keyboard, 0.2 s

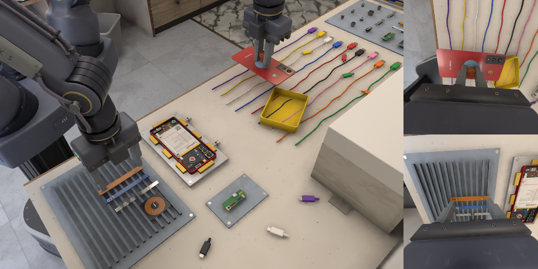R -189 528 376, 0 100 0, 74 0 67, 75. L 134 493 693, 0 100 0, 64 0 -77, 18. Camera 1372, -3 75 67, 100 5 0

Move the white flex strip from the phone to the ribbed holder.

R> d10 r2 w10 q9 L> x18
